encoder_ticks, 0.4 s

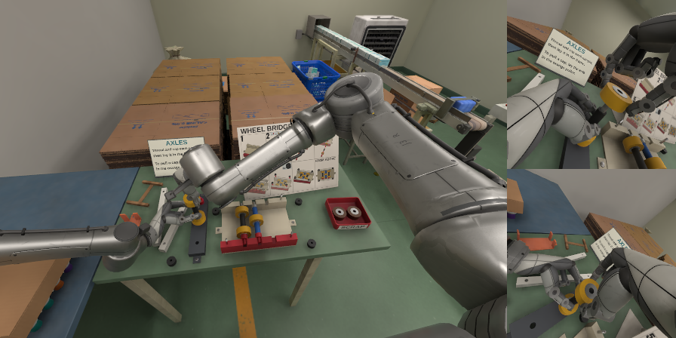R joints 89 29 -100 114 39 -59 93, 568 109 159, 0 0 -100, 85 52 0, 28, tips 13 19 134, 17 78 135, 7 48 68, -11 47 60. L joints 57 62 -94 120 144 36 7, 566 111 81, 17 -90 -40, -98 -19 1, 12, tips 16 -36 134, 26 -63 136, 7 -65 135, -11 -47 60. Torso joints 802. Base. Camera 138 -13 666, 71 -13 -69, -18 -98 0
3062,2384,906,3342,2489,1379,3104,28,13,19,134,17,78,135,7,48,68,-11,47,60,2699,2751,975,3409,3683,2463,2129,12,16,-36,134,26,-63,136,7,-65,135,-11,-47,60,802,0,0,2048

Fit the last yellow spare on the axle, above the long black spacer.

3044,2370,885,3323,2458,1391,3119,13,15,35,131,19,62,131,7,48,67,-11,47,60,2703,2753,975,3412,3687,2463,2128,1,13,-53,128,24,-55,133,7,-57,131,-11,-47,60,800,0,0,2048
